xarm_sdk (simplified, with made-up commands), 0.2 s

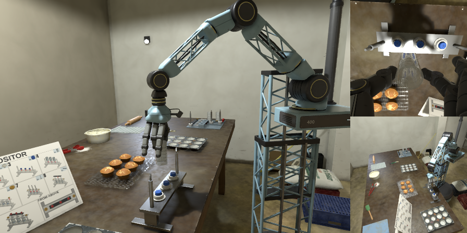R 178 -745 252, 0 0 -100, 91 -42 0, 43, tips 0 -33 175, 30 95 176, 0 33 177, -30 95 176. Base. Camera 1126 -761 566, -98 8 -20, 9 100 -3
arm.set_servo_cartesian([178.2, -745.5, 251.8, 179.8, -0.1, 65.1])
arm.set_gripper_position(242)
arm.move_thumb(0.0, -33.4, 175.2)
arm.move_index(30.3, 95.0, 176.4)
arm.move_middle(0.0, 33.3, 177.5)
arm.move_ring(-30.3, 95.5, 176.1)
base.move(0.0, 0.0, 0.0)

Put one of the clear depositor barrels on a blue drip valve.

arm.set_servo_cartesian([213.6, -736.7, 230.5, 179.8, -0.1, 64.5])
arm.set_gripper_position(159)
arm.move_thumb(0.0, -12.0, 167.9)
arm.move_index(30.3, 95.0, 176.5)
arm.move_middle(0.0, -1.7, 164.6)
arm.move_ring(-30.3, 95.2, 176.3)
